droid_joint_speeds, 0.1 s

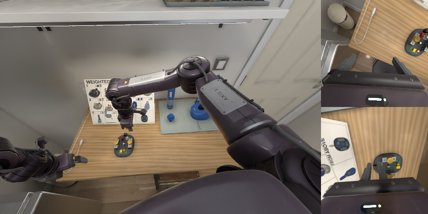R joints 93 8 -111 74 -70 8 87, 523 -17 103, 0 0 -100, -93 36 0, 19. L joints 115 67 -132 127 -61 -15 145, 412 269 135, 24 0 -97, 0 -100 0, 110. Torso joints 871. Base. Camera 129 -29 680, 61 -27 -75, -40 -92 0

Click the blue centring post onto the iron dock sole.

[0.12, 0.63, 0.01, 0.47, -0.04, -0.08, -0.19, 0.71, 0.01, 0.01, 0.00, 0.00, -0.01, 0.01, -0.01, 0.00, -0.003, 0.000, 0.000, 0.00]
